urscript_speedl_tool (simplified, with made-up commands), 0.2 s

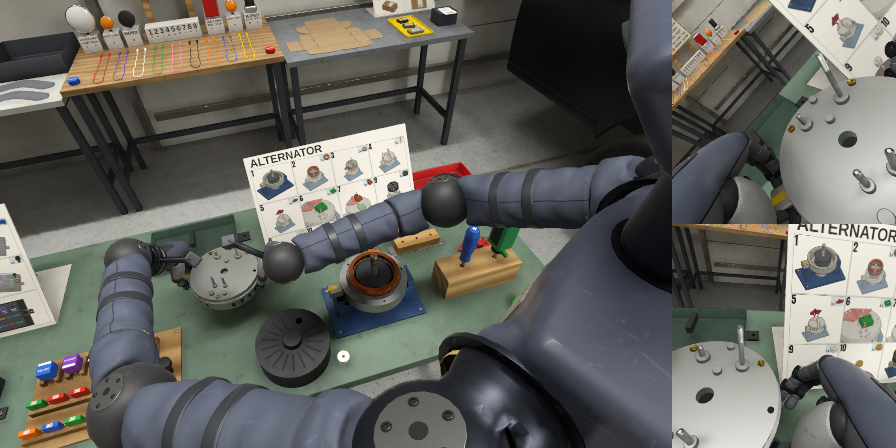R -198 697 527, -45 89 1, 16 7 99, 36, tips 12 22 124, 23 73 126, 7 72 125, -10 41 65, -21 40 58. L -366 699 527, -1 100 0, -1 0 -100, 21, tips 13 -28 124, 18 -64 125, 6 -64 125, -10 -43 56, -22 -42 51. Base. Camera 804, -3 71 70, 100 4 0

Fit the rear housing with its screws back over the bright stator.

right: speedl(in_tool([0.000, 0.000, 0.000, 0.00, 0.00, 0.00]), a=5)
right: rq_move(160)
right: set_thumb([0.000, 0.000, 0.000])
right: set_index([0.000, 0.000, 0.000])
right: set_middle([0.000, 0.000, 0.000])
right: set_ring([0.000, 0.000, 0.000])
right: set_little([0.000, 0.000, 0.000])
left: speedl(in_tool([0.000, 0.000, 0.000, 0.00, 0.00, 0.00]), a=5)
left: rq_move(238)
left: set_thumb([0.000, 0.000, 0.000])
left: set_index([0.000, 0.000, 0.000])
left: set_middle([0.000, 0.000, 0.000])
left: set_ring([0.000, 0.000, 0.000])
left: set_little([0.000, 0.000, 0.000])
set_base([-0.023, 0.000, -0.01])
